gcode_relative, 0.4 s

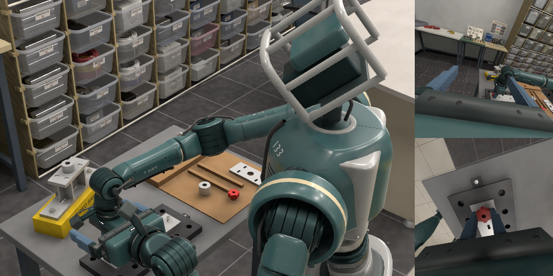R 510 87 52, 0 0 -100, 91 -42 0, 28. L 395 317 363, 87 -46 -18, -46 -89 3, 110. Base. Camera -78 1122 1124, 27 -80 -54, -95 -31 0

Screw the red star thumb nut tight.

T1 G91 G1 X-0.4 Y0.0 Z-0.2 A0.0 B0.2 C-46.2 S0.0
